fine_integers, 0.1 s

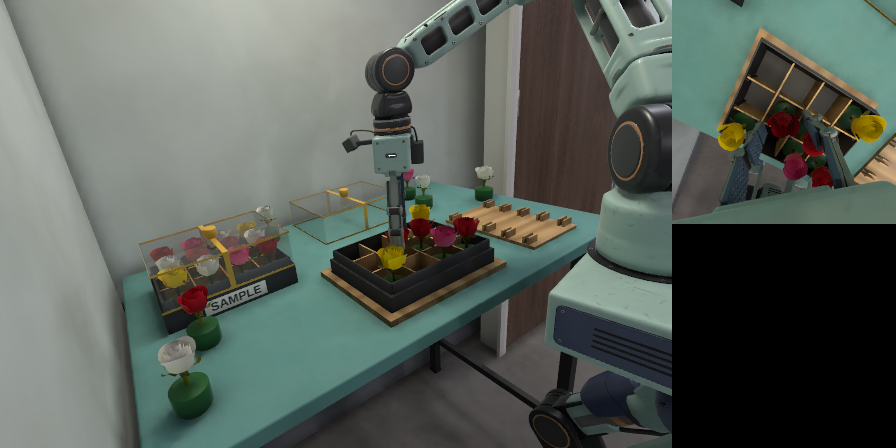R 386 102 99, 0 1 -100, 58 -81 -1, 64. Base. Camera -42 590 371, 73 -58 -35, -66 -75 -12
38557,10158,9883,-29796,-9531,-63,6405,0,0,0

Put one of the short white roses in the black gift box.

38737,9842,13809,-29804,-9523,-85,6404,-3,0,0
